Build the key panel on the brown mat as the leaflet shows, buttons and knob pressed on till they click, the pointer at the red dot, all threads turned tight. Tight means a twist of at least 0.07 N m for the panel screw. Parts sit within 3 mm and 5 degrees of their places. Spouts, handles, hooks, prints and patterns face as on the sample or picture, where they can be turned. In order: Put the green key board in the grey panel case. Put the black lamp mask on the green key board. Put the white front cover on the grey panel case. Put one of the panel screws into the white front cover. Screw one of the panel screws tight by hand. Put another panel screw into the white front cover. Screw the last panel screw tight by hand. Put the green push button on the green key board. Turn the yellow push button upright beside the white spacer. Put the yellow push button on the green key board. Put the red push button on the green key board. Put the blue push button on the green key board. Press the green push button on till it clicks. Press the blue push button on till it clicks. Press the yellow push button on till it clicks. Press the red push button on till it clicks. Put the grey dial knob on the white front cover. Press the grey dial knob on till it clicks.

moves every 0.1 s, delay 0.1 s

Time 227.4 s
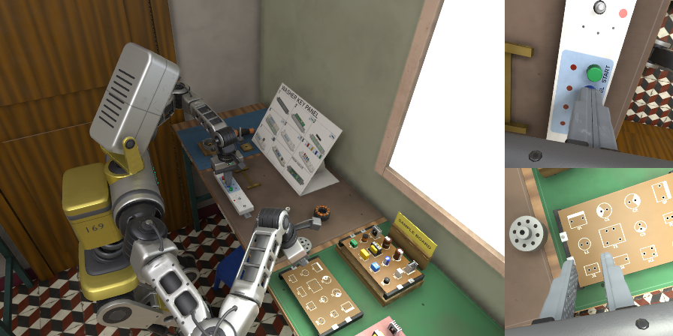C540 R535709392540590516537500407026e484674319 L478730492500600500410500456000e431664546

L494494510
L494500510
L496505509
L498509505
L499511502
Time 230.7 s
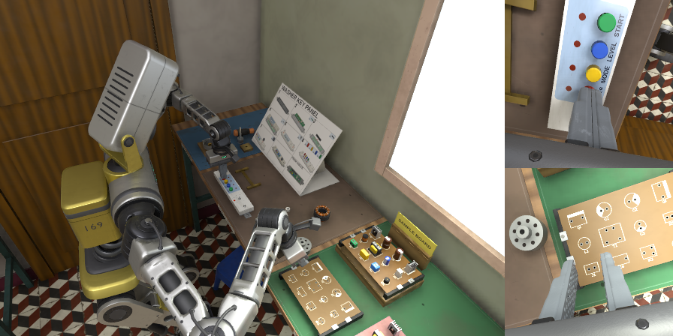C540 R535709392540590516537500407026e484672318 L473731503500600500410500456000e420665551

L502483505501494498500
L502481510501488497500
L503485516501482496500
L504490522501475494500
L505494526502471493514
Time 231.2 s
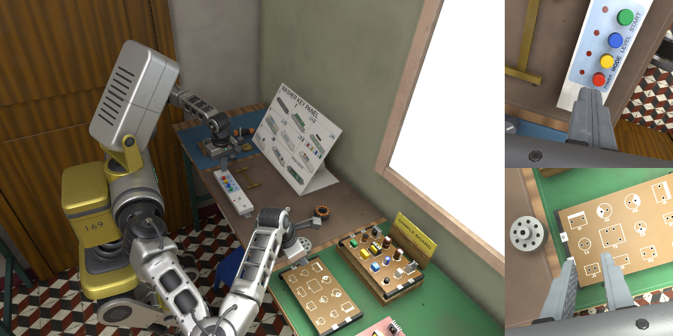C540 R535708392540590516537500407026e484672318 L474724507503600501419503441000e416663552

L505497528501469492500
L506499528500469491525
L505502528499469491500e482501502
L505503528499469491512
L505504528498469491500
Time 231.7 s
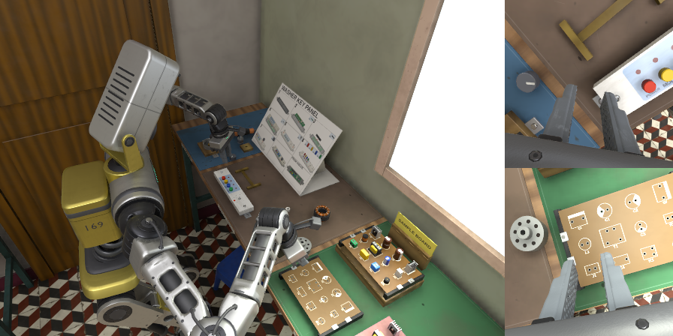C540 R535709392540590516537500407026e484672318 L477722521516599507464513408026e406663554

L505505528497469490511
L505507528497470489500
L505508527496471489504
L504510525496473490500
L504510522496477491500
